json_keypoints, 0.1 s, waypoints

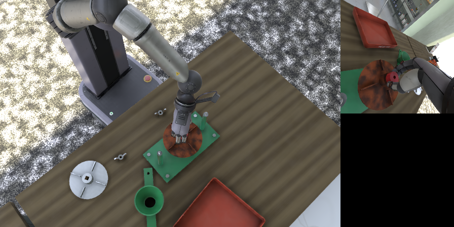R 575 -161 135, 0 0 -100, 44 -90 0, 22, tips 13 21 104, 20 56 105, 5 56 105, -8 34 55. Base. Camera 766 -439 1139, -25 28 -93, 74 67 0
{"arm": {"points": [574.8, -161.3, 254.9, 565.2, -142.6, 134.9, 583.9, -180.3, 134.9], "thumb": [12.7, 21.4, 104.5], "index": [20.1, 56.5, 105.0], "middle": [5.2, 55.7, 105.5], "ring": [-8.0, 34.0, 55.1]}, "base": [0.0, 0.0, 0.000]}

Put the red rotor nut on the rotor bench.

{"arm": {"points": [574.9, -162.1, 255.9, 563.7, -155.0, 136.0, 585.5, -169.5, 135.9], "thumb": [14.7, 40.6, 98.7], "index": [19.1, 46.1, 102.9], "middle": [4.3, 44.6, 101.4], "ring": [-8.1, 34.0, 52.1]}, "base": [0.1, 0.1, 0.000]}
